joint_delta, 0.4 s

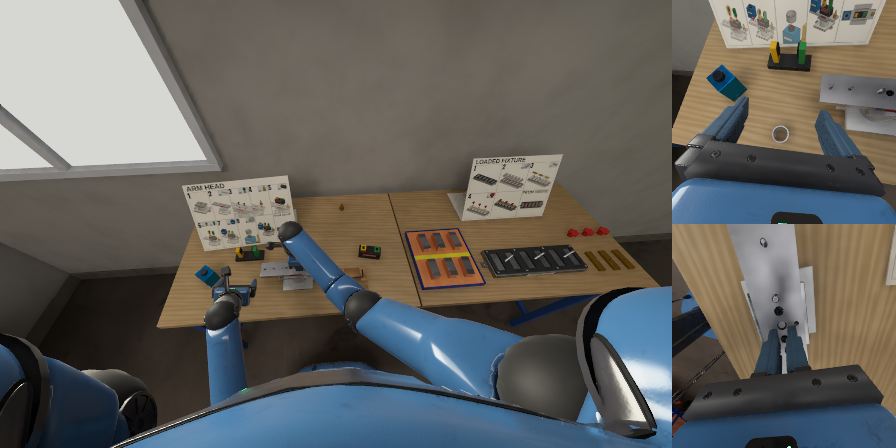R joints -37 31 62 0 -92 127, 507 110 96, 0 1 -100, 100 0 0, 13. L joints 15 -24 123 0 -54 161, 429 312 142, 68 19 -71, 2 -97 -24, 94. Torso joints 831. Base. Camera 104 -5 889, 60 -4 -80, -7 -100 0

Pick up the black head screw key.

R500500510500491500507 B500500500
